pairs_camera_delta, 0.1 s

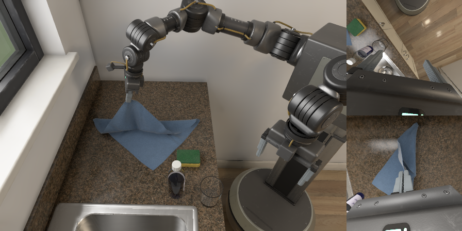R -183 -68 986, -25 70 66, -19 -71 68, 2. L 281 131 633, -1 70 72, 69 52 -50, 110. Camera 850, 1 -70 -72

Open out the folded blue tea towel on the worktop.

R: position x=+0 y=-47 z=+35 rotation rx=+1.8 ry=-1.5 rz=-2.0 grip=-2 | L: position x=+0 y=+0 z=+0
